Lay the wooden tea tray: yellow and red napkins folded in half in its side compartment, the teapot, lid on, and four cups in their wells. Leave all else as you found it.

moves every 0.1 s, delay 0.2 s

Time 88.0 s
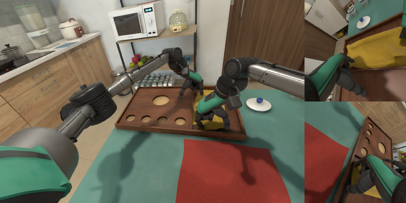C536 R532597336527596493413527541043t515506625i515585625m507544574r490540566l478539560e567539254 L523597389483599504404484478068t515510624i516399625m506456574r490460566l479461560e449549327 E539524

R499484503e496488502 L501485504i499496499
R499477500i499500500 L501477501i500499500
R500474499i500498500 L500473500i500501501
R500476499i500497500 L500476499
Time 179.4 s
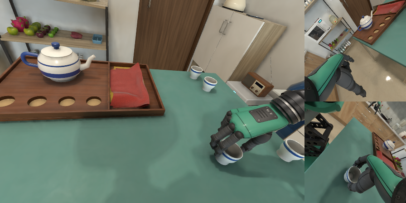C540 R559571298500600500400500490051t515512625i524580626m506576626r490540566l478539560e624535234 L370543257500600500494500400069t515511623i515397624m506456575r490460566l479461559e384549172 E471520

Ri500494500
Rt500507499i499497499m500496499
Rt501515499i499496499m500493499r500500497l501500498
Rt502521497i499493498m500491498
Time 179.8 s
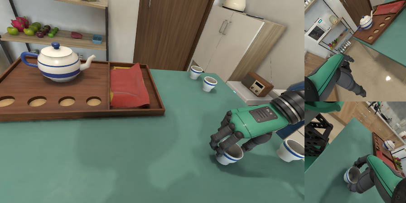C540 R559571298500600500400500490050t515511625i524575626m506577625r490540566l478539560e625535234 L370543257500600500494500400069t515511623i515397624m506456575r490460566l478461559e384549172 E471520

Rt501518497r500500497l501501497
Rt501519497i499490498m499490497r500500497l501500497
R500499500t501518497r500500497l501500497
R500493500r500500497l500500498
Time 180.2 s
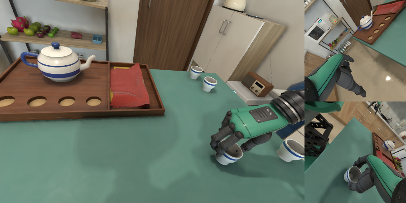C540 R559571298500600500400500490046t515514624i524576625m507575625r490540563l479539557e624535234 L370543257500600500494500400069t515511623i515397624m506456575r490460566l479461559e384549172 E471520

R500483499m500491498r500500497l500500498
R497472501e501504511
R491461504500502500500r500501497l500501498
R480460509500507500500
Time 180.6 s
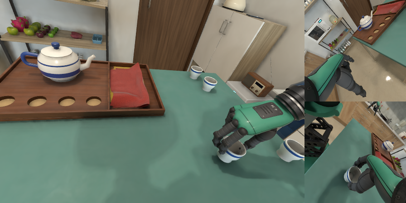C540 R559566298501600500400500490046t515514624i524575625m506575625r490540559l479539554e624535234 L370543257500600500494500400069t515511623i515397624m506456575r490460566l478461559e384549172 E471520

R464472515500512500500
R452487520499515501500r499501499l500501499
R447496523500517501500
R446499523500518501500
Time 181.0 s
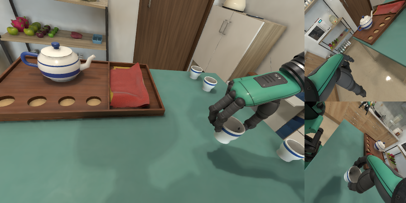C540 R548553303501600500400501502046t515514624i524575625m506575625r490541557l479540552e625534245 L370543257500600500494500400069t515511623i515397624m506456575r490460566l479461559e384548172 E471520

R445500522500518501500r500502499l500501499
R445500522501519501500
R445500522501519501500
R445500522501519501500
